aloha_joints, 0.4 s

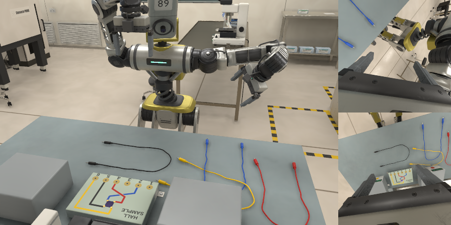R joints 152 -2 -128 58 -21 102 -135, 403 -3 429, 0 0 -100, 0 100 0, 110. L joints 53 104 -44 110 -38 112 -32, 215 369 234, -40 -54 -74, -65 -40 64, 110. Torso joints 391. Base. Camera 1293 347 684, -86 -22 -46, -24 97 -2
[0.930, 1.812, -0.764, 1.922, -0.660, 1.956, -0.554, 1.00, 2.652, -0.042, -2.232, 1.007, -0.364, 1.774, -2.361, 1.00, 0.391, 0.000, 0.000, 0.000]

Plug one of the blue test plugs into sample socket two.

[1.051, 1.575, -0.950, 1.957, -0.806, 1.909, 0.004, 1.00, 2.652, -0.043, -2.231, 1.003, -0.363, 1.778, -2.362, 1.00, 0.390, 0.000, 0.000, 0.000]
